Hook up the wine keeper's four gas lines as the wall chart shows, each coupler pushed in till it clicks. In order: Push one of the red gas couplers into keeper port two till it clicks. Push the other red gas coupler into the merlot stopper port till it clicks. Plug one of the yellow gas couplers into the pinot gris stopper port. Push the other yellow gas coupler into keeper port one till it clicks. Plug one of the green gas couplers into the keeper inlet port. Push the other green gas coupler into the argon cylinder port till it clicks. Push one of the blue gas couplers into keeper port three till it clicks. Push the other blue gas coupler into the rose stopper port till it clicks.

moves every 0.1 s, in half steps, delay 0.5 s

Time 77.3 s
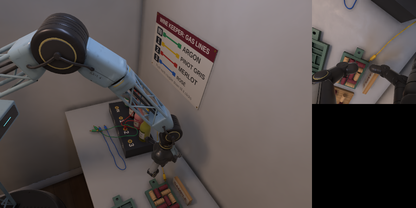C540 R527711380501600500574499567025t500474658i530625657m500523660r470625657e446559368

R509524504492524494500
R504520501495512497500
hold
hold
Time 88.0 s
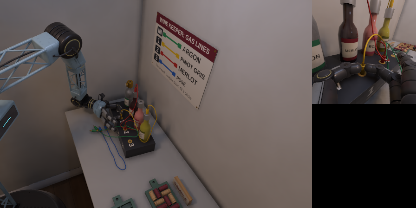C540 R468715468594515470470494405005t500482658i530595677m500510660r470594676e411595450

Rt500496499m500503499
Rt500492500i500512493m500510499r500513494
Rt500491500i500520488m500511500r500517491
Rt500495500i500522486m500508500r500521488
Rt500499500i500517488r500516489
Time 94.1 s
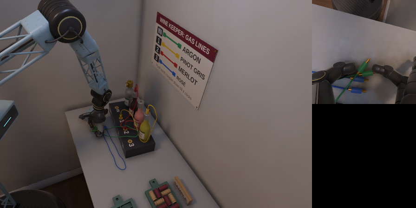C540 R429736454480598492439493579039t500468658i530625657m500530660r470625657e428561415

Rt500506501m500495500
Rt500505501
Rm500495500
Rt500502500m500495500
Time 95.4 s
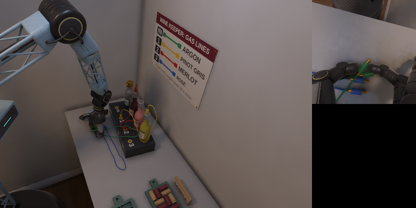C540 R430736454480598492439494579022t500475657i530625657m500520660r470625657e428561416

Rt500506497i500494505m500489493r500496503
Rt500510494i500493506m500481488r500492507
Rt500510494i500493506m500482489r500492507
Rt500512495i500492506m500482490r500492506
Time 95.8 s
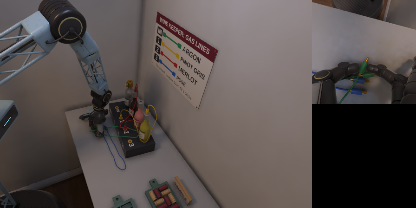C540 R430736454480598492439494579013t500478658i530625657m500515660r470625657e428561416

Rt500509497i500492506m500486493r500492506
Rt500508497i500492506m500488494r500491506
Rt500509496i500492505m500485492
Rt500510495i500492505m500483490r500492506
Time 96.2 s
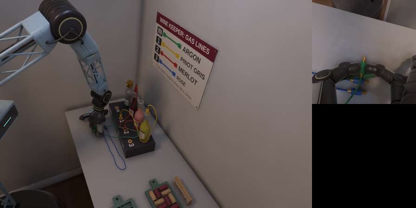C540 R429736454480598492439493579007t500480656i530620661m500511658r470620661e428562416

Rt500511494m500481488r500492505
Ri500493504r500492505
Rt500513494m500480488r500492505
Rr500492505
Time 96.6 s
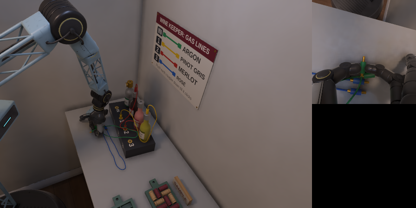C540 R429736454479598493439493579007t500481657i530611668m500511659r470616664e428562415

Ri500497501
hold
Ri500498501m500479487r500492505
Ri500496501
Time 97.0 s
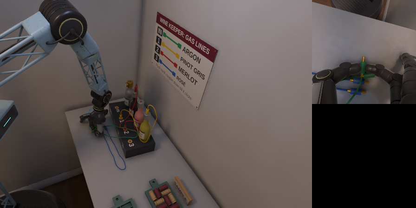C540 R429736454479598494439492579006t500481656i530602673m500511659r470614665e429562414

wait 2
R502486499
R504468501499500496500
R510452506508500485500r500492505
R518446512520498474500t500509496i500499501m500483491r500492505
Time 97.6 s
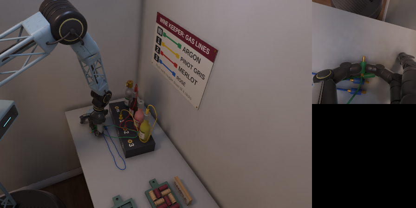C540 R429736454479598494439492579006t500482657i530595676m500511660r470613666e429562414

R527446522532496466500t500507497i500498501m500487493r500492505
R534450534541494462500t500509496i500499501m500484491r500491504
R540454541543494459500t500511494m500482488r500495502
R540454547542496457500t500512493i500501500m500480487r500497501
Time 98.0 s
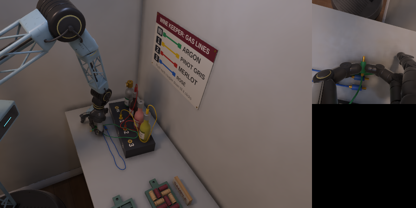C540 R431731455483598496438493578006t500482657i530595676m500511660r470606670e425556413

R540454555542500455500m500479486r500498501e430480555
R540452562541502453500t500512493e438496559
R545448564539504448500e443512566
R543444571538506444500e441526579
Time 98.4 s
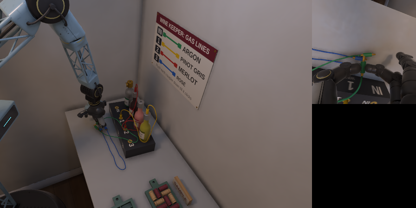C540 R438720461508597521434489574006t500482657i530594677m500511660r470596676e414543413

R541446572533510441500e439542587
R538450570530510442500e442556591
R532460562526510445500
R527476551524506452500
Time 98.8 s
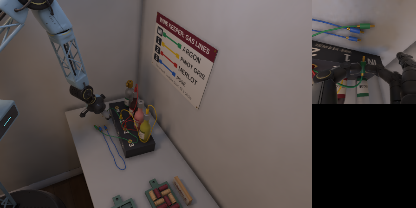C540 R448708476541577549431491572006t500482657i530594676m500511660r470594677e402541423

R520500536517504464500
R515520523509502481500
R507526510
Rt500511494m500481488
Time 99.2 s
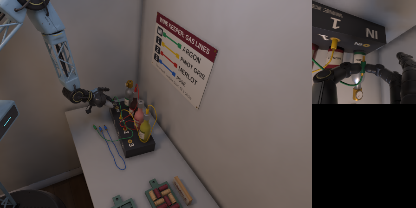C540 R456699488565550557434500575006t500482657i530594677m500511660r470594677e391550439

R501506498501500498500t500508496i500498501m500486491r500499500
Rt500505498m500490495r500498501
Ri500499500r500499500
Rr500501500
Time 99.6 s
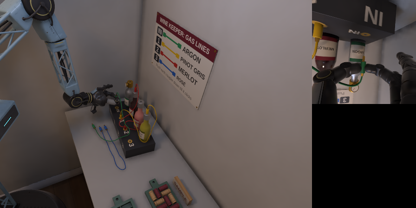C540 R459701494572535559435504576006t500482657i530594677m500511660r470594677e390561448

R500504500i500501499
R500514500
R499522498502500499500
R499524498501500498500
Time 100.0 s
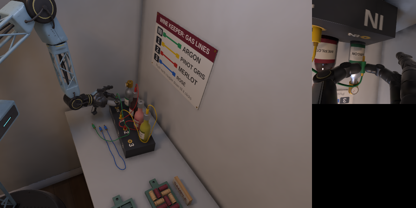C540 R459702494573534560435505576007t500481658i530593677m500511660r470593677e390563449

R499526498501500498500
R498524499
R499526496
R499524498502500499500
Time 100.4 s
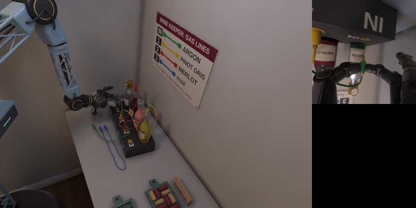C540 R459704493573534560435504576007t500481658i530594676m500511660r470594677e391565450

R500522500
R500516500
R500508500
R499506498
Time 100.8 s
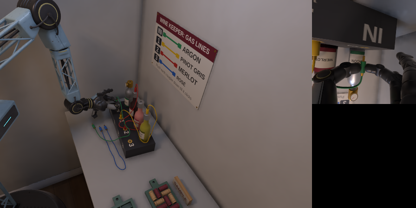C540 R459709493573532560436505576007t500481658i530594676m500511660r470594677e392571453

R499508498
R500508500
R500506500
hold
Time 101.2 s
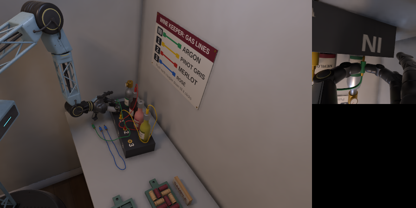C540 R459713493573532560436504576007t500481658i530594676m500511660r470594677e393575454

Ri500501500m500488493
Rt500508496m500486492
Rt500509495m500484490r500501499
R500504500t500511494m500482488
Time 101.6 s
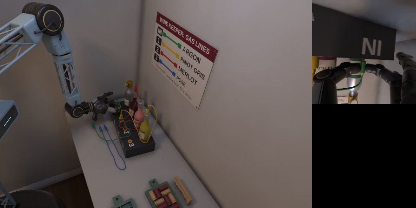C540 R459714493573532560436504576007t500481658i530594676m500511660r470594677e393576454

R500510500t500512493m500480487
R500516500t500513493m500479486
R499518498
R499516498
R500518500
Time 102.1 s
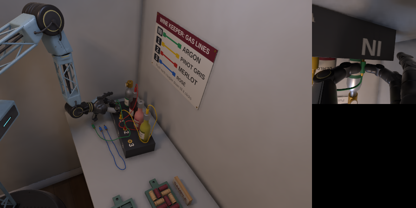C540 R459714493573532560436504576006t500481657i530595676m500511660r470594676e393577454

R500518500
R500514500
hold
hold
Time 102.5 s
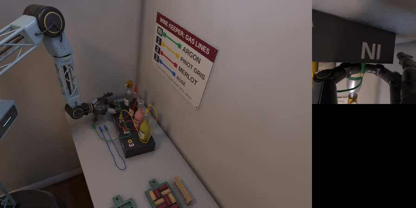C540 R459716493573531560436504576006t500482657i530595676m500511660r470595676e394579455

R500506500t500507497m500488494
R500500500500500500500t500501500m500498500
Rt500499500m500501500
hold
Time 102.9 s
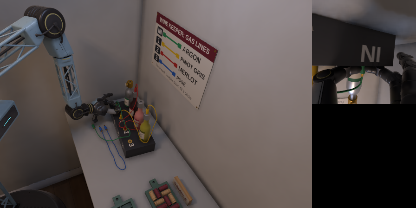C540 R459717493573531560436504576006t500482657i530595676m500511660r470595676e394580455

Rt500499499
Rm500501499
Rt500495500m500504500
Rt500491501i500515492m500512500r500514493
Rt500490501i500520489r500517491
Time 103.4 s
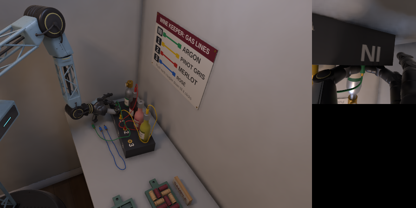C540 R459717493573532560436504576009t500480657i530595676m500513660r470595676e394579455

Rt500495501i500520488m500507500r500521488
Rt500500501i500515489m500502500r500516489
R496498495t500501500i500511491m500501500r500512490
R484494486t500497500i500508493m500504500
R472488475501502502500t500493500i500505496m500508500r500505496
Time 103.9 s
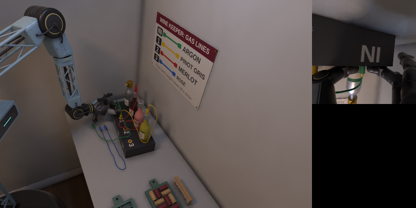C540 R459717493573532560436504576025t500473657i530606671m500521660r470605671e394580455

R463480463498504507500t500490503m500511501
R465474458495506518500t500489508i500501499m500512506e484434480
R476468459490512532500t500489511m500512511r500505496e459404472
R487464462485520542500t500491511m500506510e438386465
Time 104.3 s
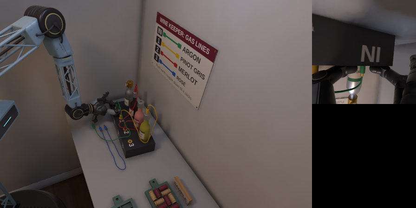C540 R458717492573532560436504576029t500472658i530622659m500524660r470619662e393579455

R490466463484524548500t500495507m500505508e454378446
R491468459483524552500
R492472455484526554500t500498502m500502502
R487476452485528556500t500499500
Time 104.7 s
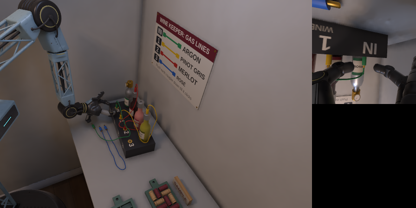C540 R451712484571542556439499579055t500460664i530624657m500538666r470622659e389567452

R480482450487532558500t500501498
R478490442488538560500
R475498439486544560500t500501499
R466510439486548554500
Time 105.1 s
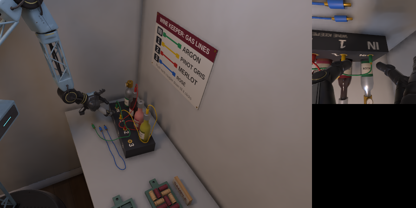C540 R449707476560570539454490588066t500454672i530624657m500543674r470625657e384544439

R464524444484550548500
R465538448485550544500
R469544455488548539500
R475546463492542531500
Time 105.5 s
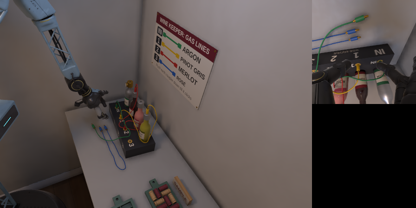C540 R444705464535592520484485598065t500455671i530624657m500543674r470625657e386533426

R480542474497532526500
R490534486499520517500
R498524494501510510500
R500512500
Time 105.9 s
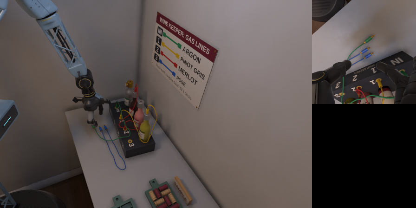C540 R436712453510599503521495598066t500454671i530624657m500543674r470625657e386537430

hold
hold
R488512508501502502500
R478524517501506502500
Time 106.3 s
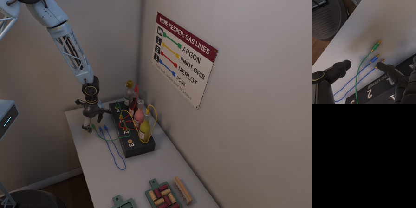C540 R433720449497600501538500593066t500454671i530624657m500543674r470625657e394542431

R470532525500506500500
R468532528502506499500e491524527
R476532519e500524521
R490528507500502500500e511522511
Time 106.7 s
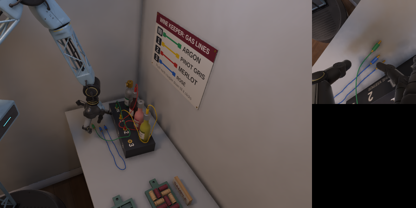C540 R432721450496600501539500592066t500454671i530624657m500543674r470625657e395543431

R498524501e516518504
R500522500e515516502
R500516500e513514501
R500512500t500502497m500498497e511510501
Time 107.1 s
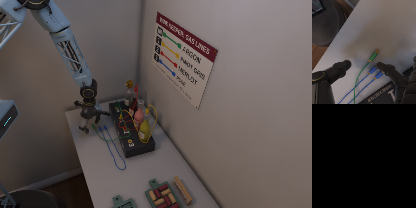C540 R426727455496600502542500591066t500454671i530624657m500543674r470625657e394548437

R498510501t500503499m500497499r500499501e509506502
R494510502t500507498i500495504m500490498r500495504e505506503
R492508500t500502496i500501500m500498496r500499500e504506501
R489512499t500505497i500501500m500496499e506508500
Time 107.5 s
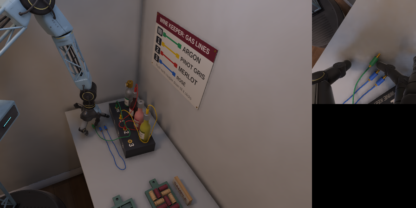C540 R426732455496600501542500591066t500454671i530624657m500543674r470625657e396552438

R490514501t500509498i500497503m500488496r500497502e508508500
R488514501t500516496i500493506m500477493r500495504e512508497
R487516499504502499500t500517495i500490508m500475491r500493505e519508493
R490514501i500492506m500484492r500492506e525504487
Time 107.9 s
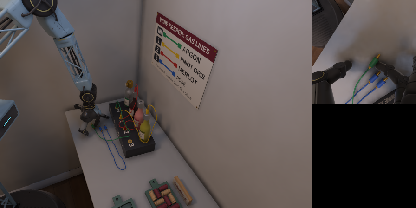C540 R425733455496600501542501591055t500458669i530622659m500537671r470621659e397553438

R492510500504500499500t500495499i500505496m500510497r500505497e525502485
R494506500t500490496i500510492m500517499r500505496e518502489
Rt500487496i500510492r500508494e507502496
Rt500490498r500504496
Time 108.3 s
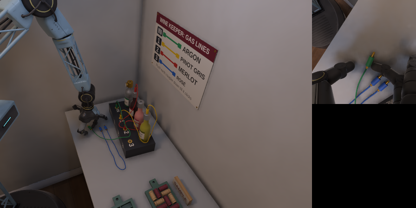C540 R423735454496600501542500591025t500471663i530615665m500519664r470618662e397554439

Rt500497500i500505495
R498500501t500499501i500504496m500501500
R495498505502504501500t500503501m500499500
R494498510507508502500t500504501m500497500
